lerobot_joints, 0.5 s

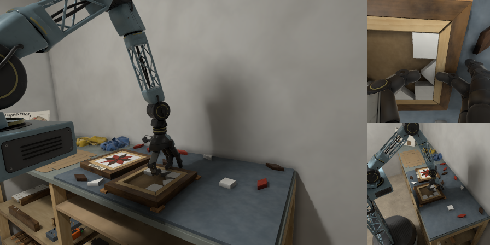R joints 4 48 -9 118 28 14 -26, 611 -117 46, 3 -1 -100, 98 -20 3, 34, tips 0 -31 158, 30 95 176, 0 26 160, -30 95 176. Torso joints 665. Base. Camera -181 -535 420, 92 36 -17, 36 -93 -4
{"j1.pos": 4.5, "j2.pos": 48.2, "j3.pos": -8.9, "j4.pos": 117.9, "j5.pos": 28.2, "j6.pos": 14.0, "j7.pos": -25.9, "grip.pos": 22, "thumb_x.pos": 0.0, "thumb_y.pos": -31.0, "thumb_z.pos": 158.0, "index_x.pos": 30.3, "index_y.pos": 94.7, "index_z.pos": 176.2, "middle_x.pos": 0.0, "middle_y.pos": 25.9, "middle_z.pos": 160.3, "ring_x.pos": -30.3, "ring_y.pos": 94.9, "ring_z.pos": 176.1, "t1.pos": 665.5, "forward.pos": 0.0, "left.pos": 0.0, "turn_left.pos": 0.0}

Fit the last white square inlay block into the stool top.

{"j1.pos": 9.7, "j2.pos": 44.1, "j3.pos": -8.3, "j4.pos": 117.0, "j5.pos": 20.0, "j6.pos": 18.8, "j7.pos": -35.9, "grip.pos": 35, "thumb_x.pos": 0.0, "thumb_y.pos": -39.5, "thumb_z.pos": 161.9, "index_x.pos": 30.3, "index_y.pos": 121.7, "index_z.pos": 159.4, "middle_x.pos": 0.0, "middle_y.pos": 37.3, "middle_z.pos": 164.4, "ring_x.pos": -30.3, "ring_y.pos": 122.3, "ring_z.pos": 158.8, "t1.pos": 665.4, "forward.pos": 0.1, "left.pos": 0.0, "turn_left.pos": 0.0}
